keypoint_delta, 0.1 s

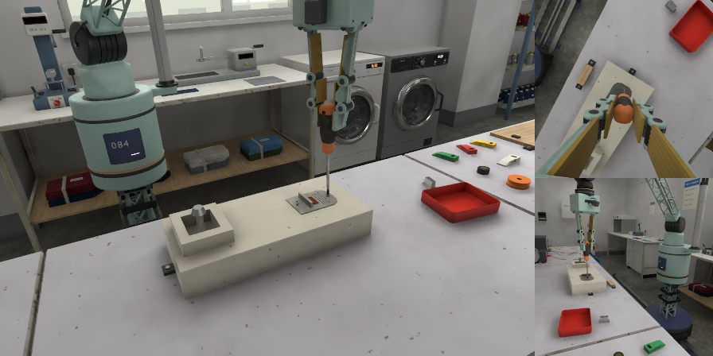R 112 212 685, 0 100 0, 74 0 -67, 31. Camera 461, -2 45 89, 100 5 0

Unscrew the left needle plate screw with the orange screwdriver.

R499500501528500485472500515
